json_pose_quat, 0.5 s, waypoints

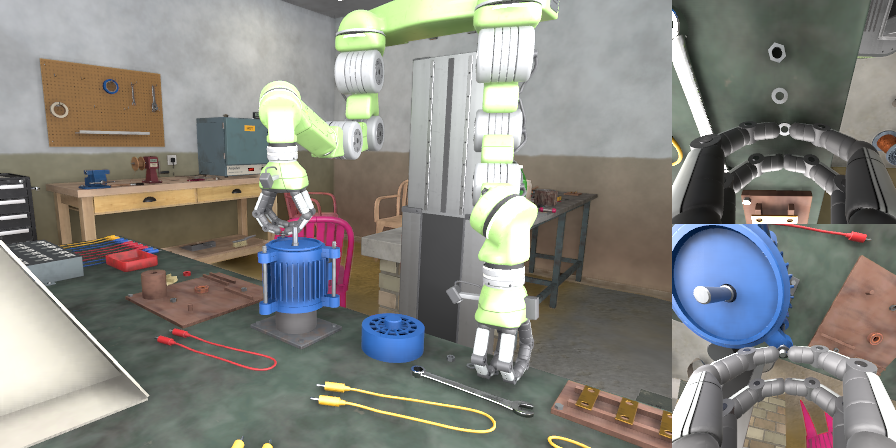R 476 -77 173, -8 -4 -100, 43 -90 0, 8, tips 18 -12 132, 18 12 131, -18 6 129, -18 -6 129. L 430 368 -1, 0 9 -100, -100 0 0, 8, tips 18 12 131, 18 -12 131, -18 -6 130, -18 6 130. Base. Camera 1076 573 356, -75 -64 -18, -65 76 1
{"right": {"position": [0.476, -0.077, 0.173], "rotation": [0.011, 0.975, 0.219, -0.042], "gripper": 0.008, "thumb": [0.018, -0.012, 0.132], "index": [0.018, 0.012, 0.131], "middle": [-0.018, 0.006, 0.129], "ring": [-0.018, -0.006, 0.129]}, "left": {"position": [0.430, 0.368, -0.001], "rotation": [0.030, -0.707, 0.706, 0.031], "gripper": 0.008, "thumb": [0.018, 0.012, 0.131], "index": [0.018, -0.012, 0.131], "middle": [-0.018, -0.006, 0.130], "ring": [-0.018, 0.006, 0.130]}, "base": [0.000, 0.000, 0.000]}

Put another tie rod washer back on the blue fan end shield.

{"right": {"position": [0.475, -0.078, 0.166], "gripper": 0.000, "thumb": [0.018, -0.007, 0.129], "index": [0.018, 0.004, 0.128], "middle": [-0.018, 0.003, 0.128], "ring": [-0.018, -0.003, 0.128]}, "left": {"rotation": [0.030, -0.707, 0.706, 0.032], "gripper": 0.000, "thumb": [0.018, 0.008, 0.128], "index": [0.018, -0.005, 0.128], "middle": [-0.018, -0.004, 0.128], "ring": [-0.018, 0.004, 0.128]}}
